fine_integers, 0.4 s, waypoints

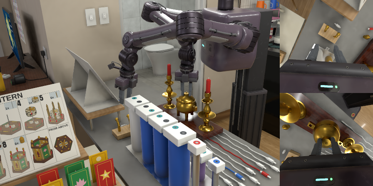R 244 12 169, 0 0 -100, -87 50 0, 27. L 567 86 211, 12 -12 -98, -71 -71 0, 44. Base. Camera 665 1242 733, -13 -91 -39, -98 17 -5
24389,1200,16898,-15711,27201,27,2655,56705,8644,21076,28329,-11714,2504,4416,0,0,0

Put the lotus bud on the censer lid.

24371,1165,16800,-15712,27211,24,4156,56735,8643,21056,28335,-11720,2495,4416,0,-11,3
